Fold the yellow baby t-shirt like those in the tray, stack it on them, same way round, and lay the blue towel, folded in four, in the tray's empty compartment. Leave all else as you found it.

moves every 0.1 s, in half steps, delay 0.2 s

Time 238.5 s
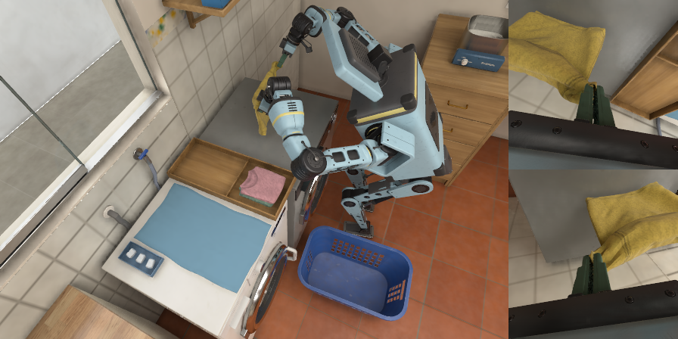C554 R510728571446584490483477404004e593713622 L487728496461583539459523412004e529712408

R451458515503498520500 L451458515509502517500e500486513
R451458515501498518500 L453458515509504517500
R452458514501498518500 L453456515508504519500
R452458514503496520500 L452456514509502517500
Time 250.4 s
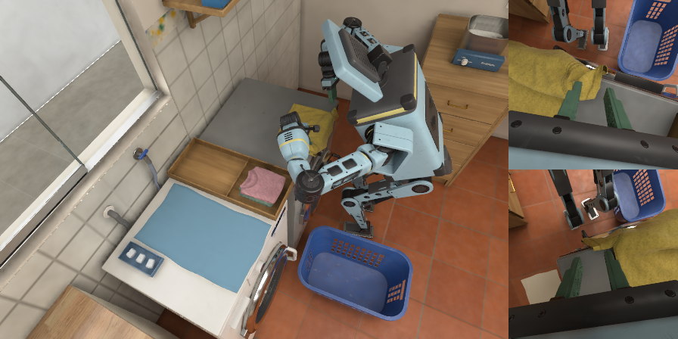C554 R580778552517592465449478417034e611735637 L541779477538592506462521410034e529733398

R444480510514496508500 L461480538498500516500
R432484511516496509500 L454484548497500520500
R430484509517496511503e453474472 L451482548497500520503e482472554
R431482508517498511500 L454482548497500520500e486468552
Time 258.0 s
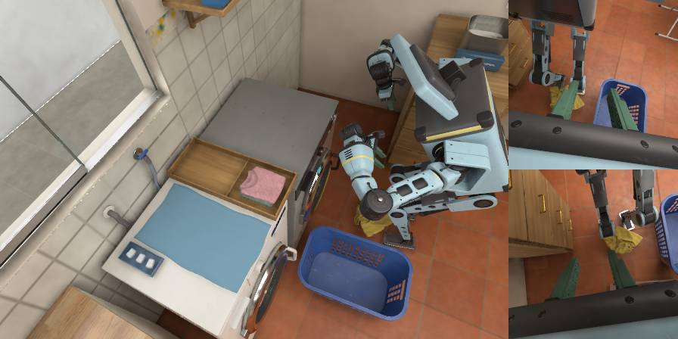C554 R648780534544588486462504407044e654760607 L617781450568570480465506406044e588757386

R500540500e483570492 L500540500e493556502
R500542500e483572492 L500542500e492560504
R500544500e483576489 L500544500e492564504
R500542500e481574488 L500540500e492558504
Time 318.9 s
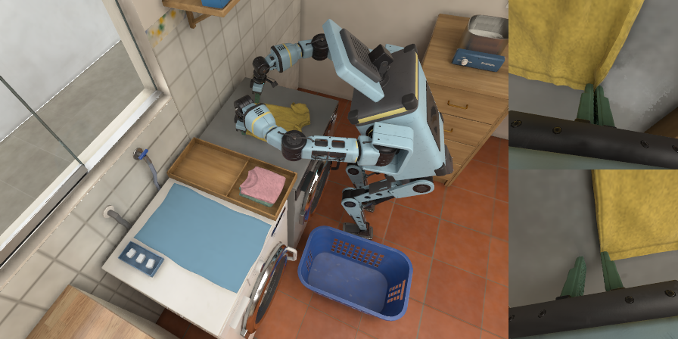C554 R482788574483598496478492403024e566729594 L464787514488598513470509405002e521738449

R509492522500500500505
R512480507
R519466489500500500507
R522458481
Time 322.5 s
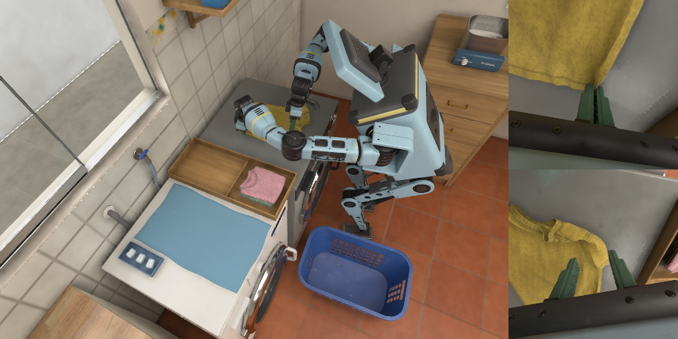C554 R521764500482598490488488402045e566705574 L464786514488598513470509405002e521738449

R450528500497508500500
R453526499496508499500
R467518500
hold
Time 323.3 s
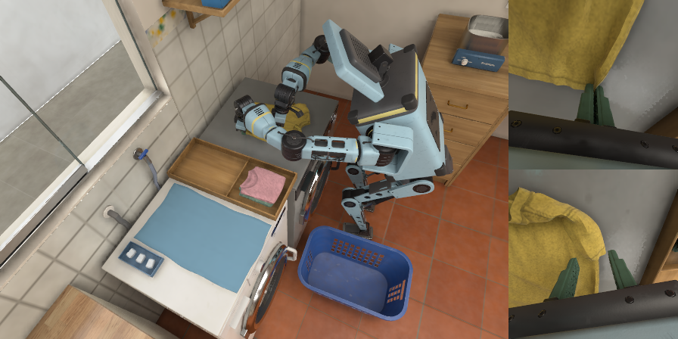C554 R506773500483598489480485403045e562714568 L464786514488598513470509405002e521738449

R493512487
R499504494500500503500e494516501
R501500498502500501495e494524505
R495506494502498504500e491530498
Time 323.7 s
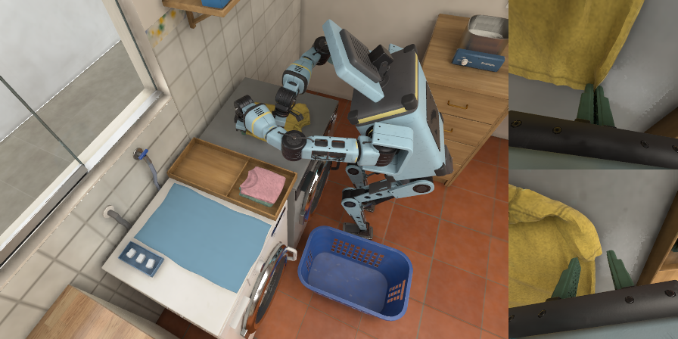C554 R504775498478597490481486403041e561716566 L464786514488598513470509405002e521738449

R488514486503498510500e493522490
R487518485e495516486
R487520490
R486520492
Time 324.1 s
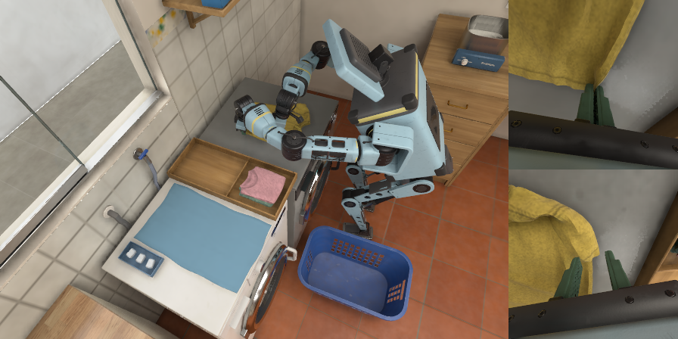C554 R503777496474596491482487402036e559721564 L464787514488598513470509405002e521738449

R485518493
R491520496
R496522499
R497524500
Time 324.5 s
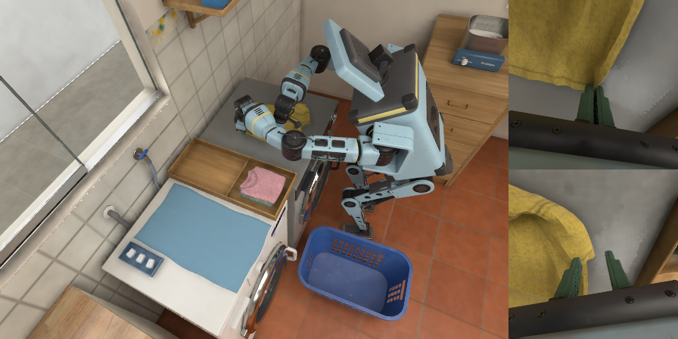C554 R500781494474596491482487403036e559723562 L464787514488598513470509405002e521738449

R497524500500500500493
R498518499
R498508499502500501492
R498504499
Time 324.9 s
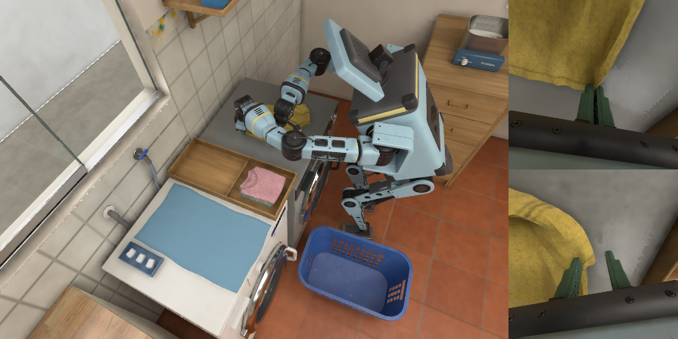C554 R499786494474596491482487402031e558726561 L464786514488598513470509405002e521738449

R500502497500500500494
R501504498
R501502498500500500492
R498502499
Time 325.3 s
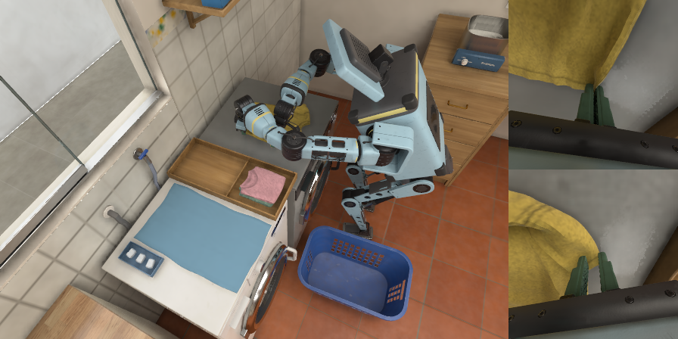C554 R499787494474596492482487402017e558727561 L464786514488598513470509405002e521738449

R500502497499500502495
R500504497
hold
hold
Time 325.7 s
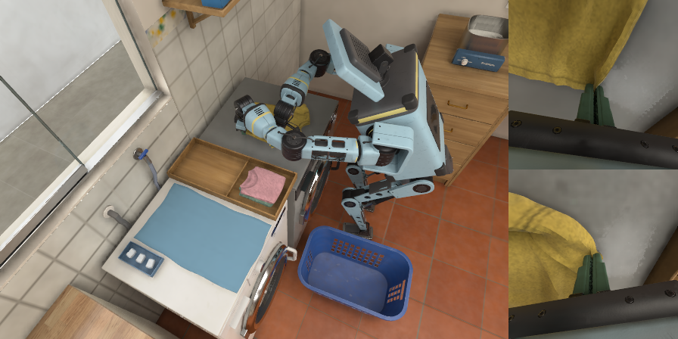C554 R499788493473596492482487402002e558727560 L464786514488598513470509405002e521738449

hold
R500502500
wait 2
R507494490497502498500
R516488482495504496500
R520486477494504495500
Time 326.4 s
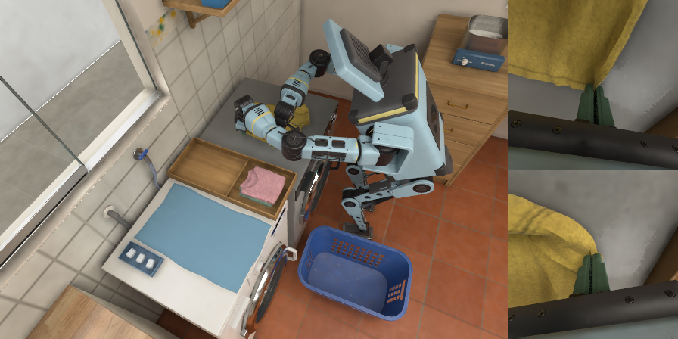C554 R499788493473596491482486403002e558727561 L464786514488598513470509405002e521738449

R520486477492502497500
R519486479492502497500
R519488479492504497500
R525494481494504495500
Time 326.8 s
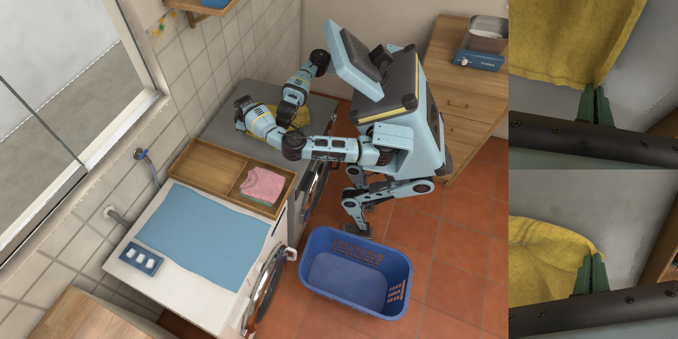C554 R503785488476596487480482404002e558726560 L464786514488598513470509405002e521738449

R529502485495504494500
R531506489493504492500
R533506487492504494500
R533504487492502494500
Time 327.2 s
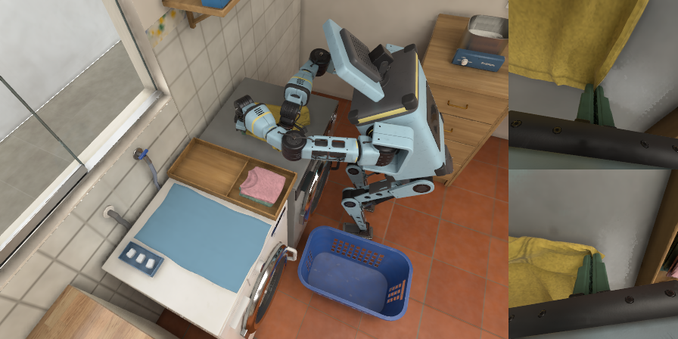C554 R510784484480596483475478406002e558726561 L464786514488598513470509405002e521738449

R530504487493502492500
R519504492
hold
hold
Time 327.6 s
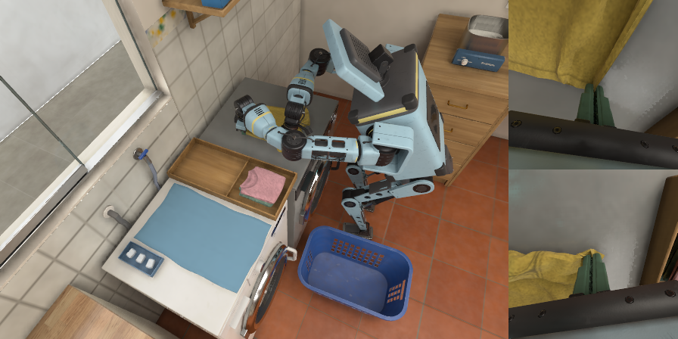C554 R515785482483596479473475407002e558727563 L464786514488599513470509405002e521738449

hold
R500508500 L498500496
R500514500500500500510 L496500489
R500512497498500499508 L496500489
R501504496498500499511 L497500490
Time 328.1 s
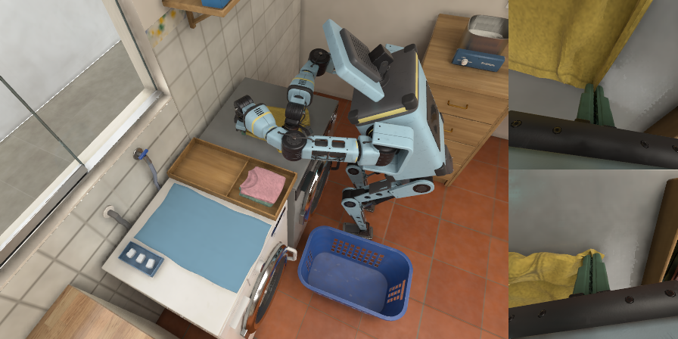C554 R516787482483596479473475407006e558728563 L464786513488598513470509405002e521738448

R498500496
R498498496499500502516 L499500494
L498500493
R498496499500500500508 L498500493
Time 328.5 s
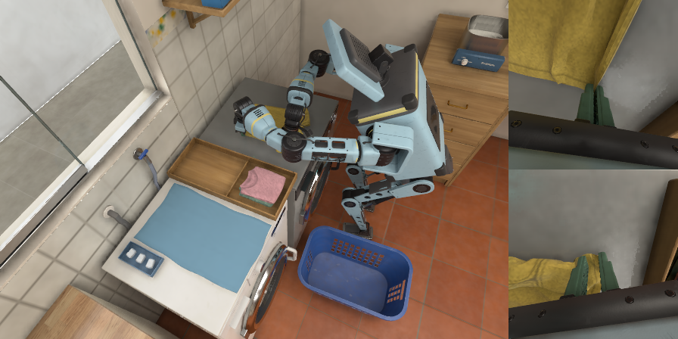C554 R515787481483596478473474407026e558729562 L464786511488598513470509405002e520738447

R496478502
R497458508500500500507 L500500497
R496450512
R496452515503500500505
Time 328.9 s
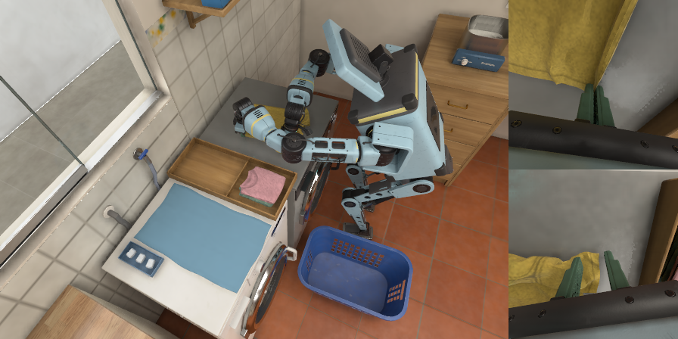C554 R515784481483596478473474407040e558728562 L463786511488598513470509405002e520738446

R497472533510502500500 L498500499
R494492554514502501506
R494502564517502501500e506482525
R495504566518502499506e507480523
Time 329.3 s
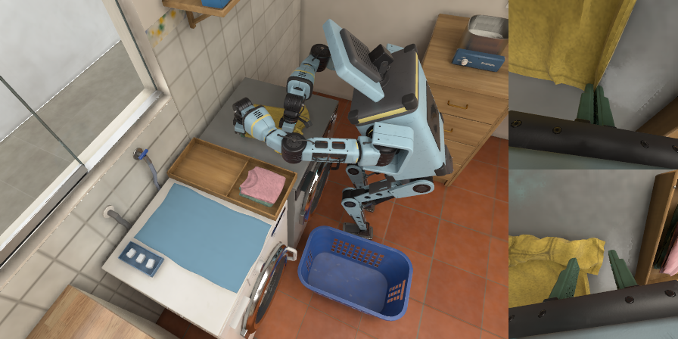C554 R515776487483597482472478406051e559723564 L463786510488598513470509405002e520738446

R496502565518502499500
R497502566518502499506
R496502565517500501500
R497504560517500501500
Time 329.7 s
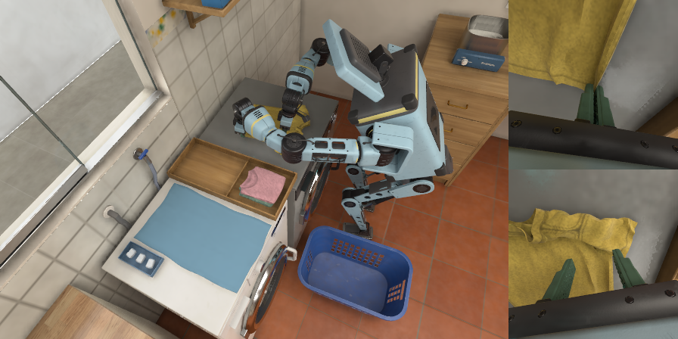C554 R514776501483598495471491405063e560719570 L463786510488598513470509405002e520738446

R501522538
R505540514
R506550502
R508546499
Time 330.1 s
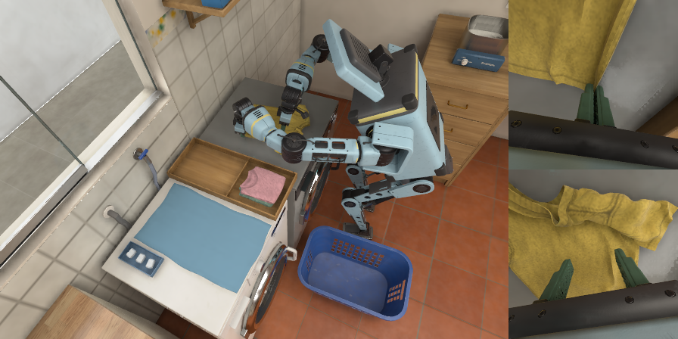C554 R513780511483598505471499404064e562718575 L463786510488598513470509405002e520738446

R518528496
R529510492
R533500487
R534500486
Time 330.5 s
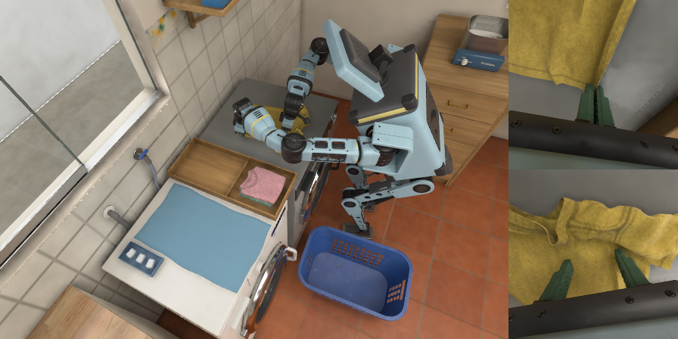C554 R517788511483598505471500404064e561722576 L463786510488598513470509405002e520738446

R534500488501500498500
R534500488e502488497
R534500488e502488497
R534502488e502488497
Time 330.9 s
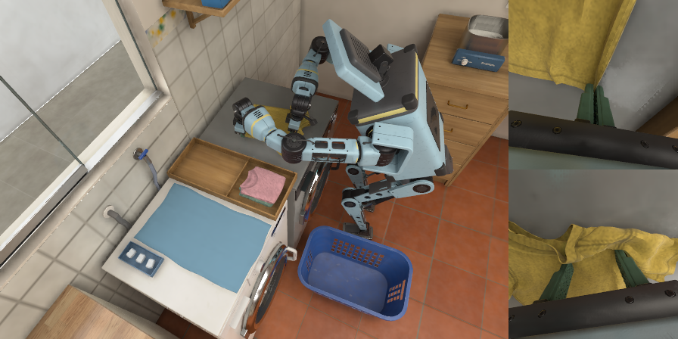C554 R525788508483598505471500404064e561720575 L463786510488598513470509405002e520738446

R533500487e501494496
R533500487
R534502488
R534502488
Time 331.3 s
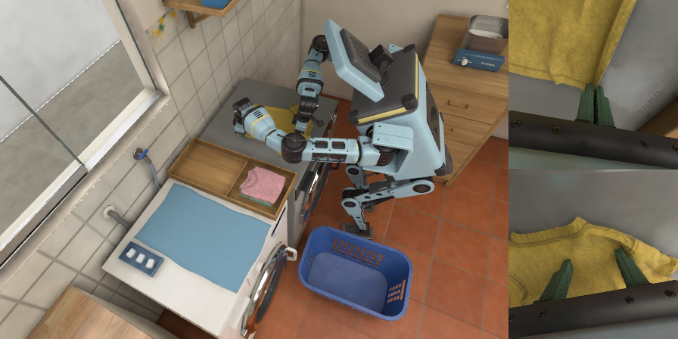C554 R531788505483598505471500404064e561718575 L463787510488598513470509405002e520738446

R534500488
R531496486500502500497
R518482483
R506464479500500500497
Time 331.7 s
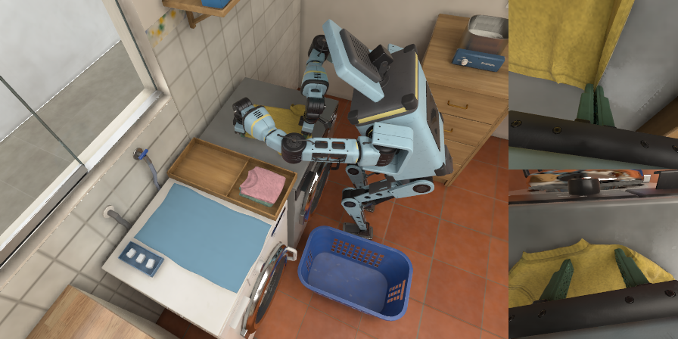C554 R539788502483598505470500405062e561717573 L463786510488598513470509405002e520738446

R500456480
R499456479498500499496
R483462477494500498500
R469468474490498497495
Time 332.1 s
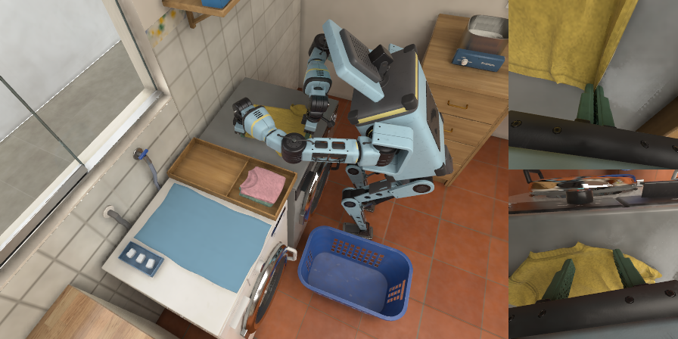C554 R540779498483598505470500405055e562714570 L463786510488598513470509405002e520738446

R465472476485498496500
R464472475484498498495
R464472475484500498500
R468474476485500496500e499500494
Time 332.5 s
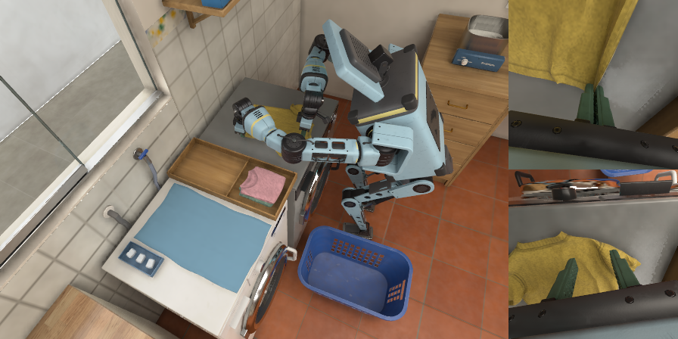C554 R534773493485599496471492405045e562714569 L463786510488598513470509405002e520738446

R479484484e500496493
Re499500494
hold
hold
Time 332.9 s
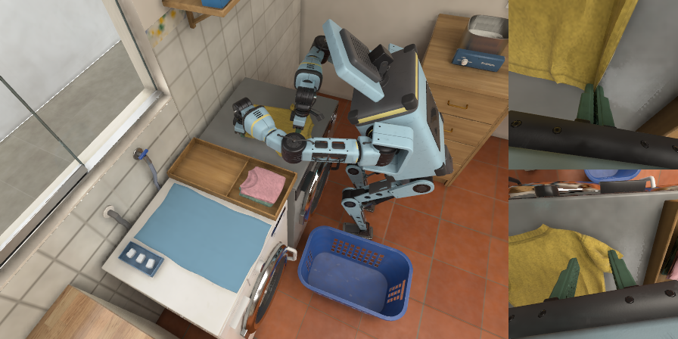C554 R528769489487599489471485405045e561715568 L463786510488598513470509405002e520738446

R483510489499496502500 L500500500
R466522479498494503503
R461526472496494505500
R463522476498494506500
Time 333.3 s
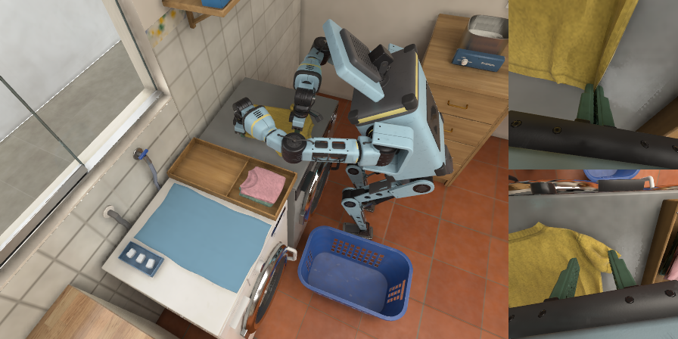C554 R526770487487598488473484405045e561716567 L463786510488598513470509405002e520738446

R478514486e494524485
Re494528498
R498502499e495530504
R489508491499498502500e495528494
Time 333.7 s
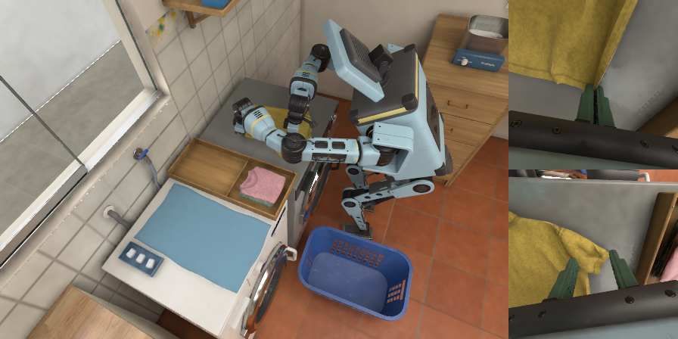C554 R520774483485598486476483404048e559722561 L463786510488598513470509405002e520738446

R473516482498496503500
R475518483
hold
R498500499
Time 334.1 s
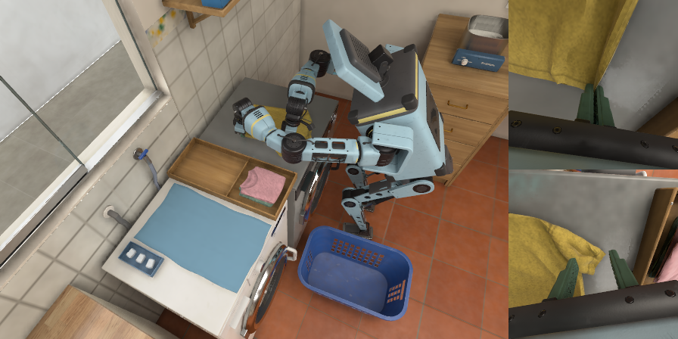C554 R516776481484598485478482404048e558727560 L463787510488598513470509405002e520738446

hold
hold
R498502499
R496514499
R496526499500498500497
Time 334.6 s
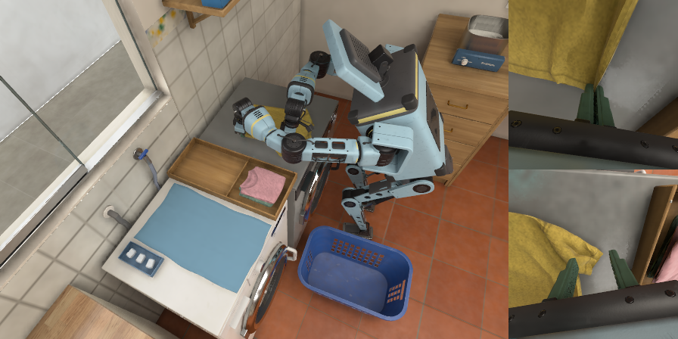C554 R515777481484597485478481404048e558727558 L463787510488598513470509405002e520738446

R495530496
R495530496
R494530498
R494528498
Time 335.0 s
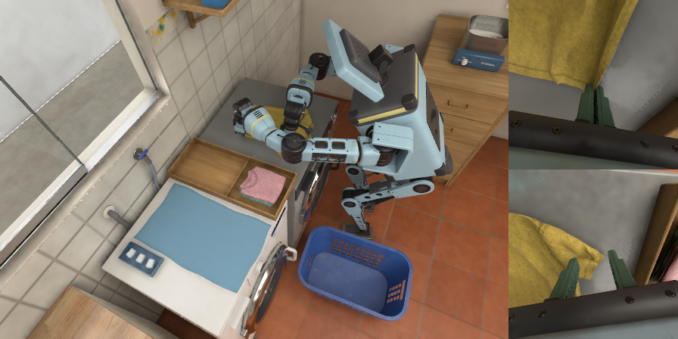C554 R514781480484597485479481404045e558730558 L463787510488598513470509405002e520738446

R497520498
R500512500
R502508501
R499508502
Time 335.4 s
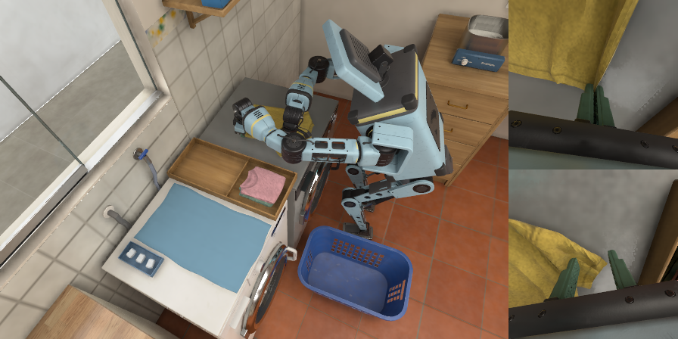C554 R513787480484597485479481404045e557733557 L463787510488598513470509405002e520738446

hold
hold
R500508503500500500491
R501510506500500500482
R502510507 L500500500
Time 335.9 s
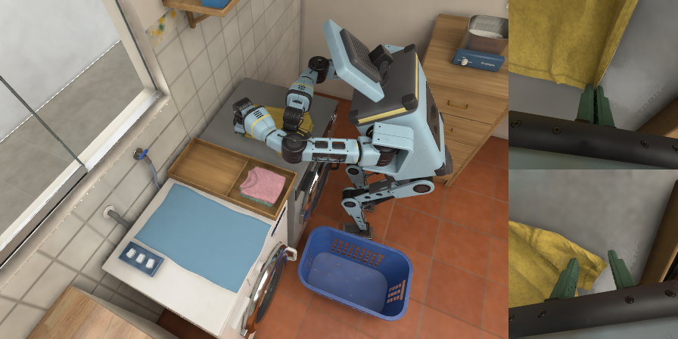C554 R513788480484597485479482404044e557733557 L463786510488598513470509405002e520738446

R504508505498500499490
R502508507500500500490
R502508504500500500492
R501508506
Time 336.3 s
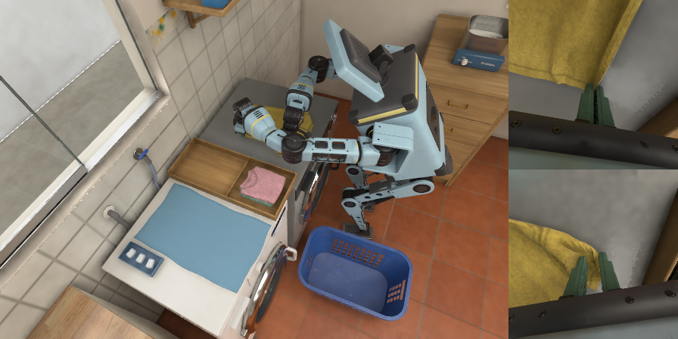C554 R514788481484597485479482404016e557734558 L463786510488598513470509405002e520738446

R501508506498500499495
R502508507
R502508507500500500500
hold
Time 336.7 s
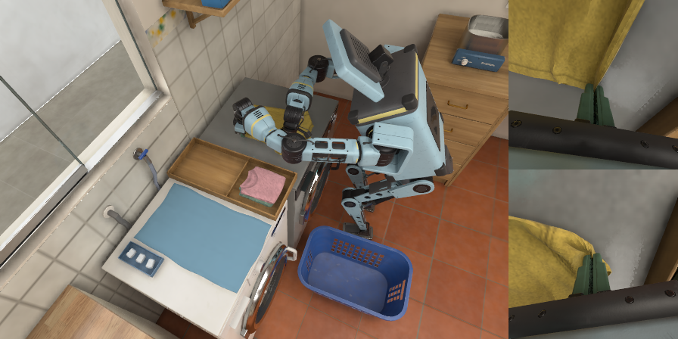C554 R514788482484597484479481404003e557734560 L463786510488598513470509405002e520738446

hold
R500510503
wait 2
R501486506497502500500 L500488503496500505500
R503462510494502501500 L499478504492498507500
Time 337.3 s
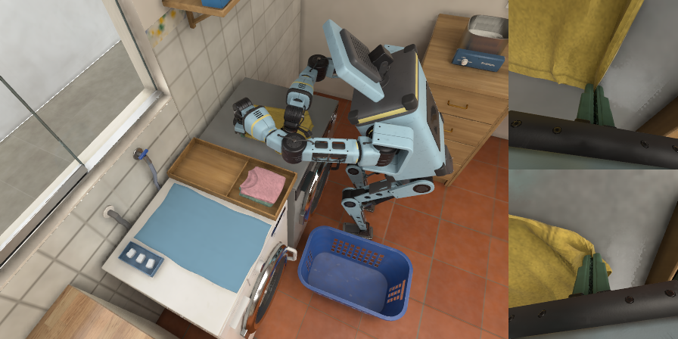C554 R514788483483597484479481404003e557734561 L463786510488598513470509405002e520738446

R505450514492502501500 L502474507491498508500
R508454519493502500500 L504478511490498510500
R508464526493502500500 L503482512490496510500
R509470532492502501500 L505486516491496508500
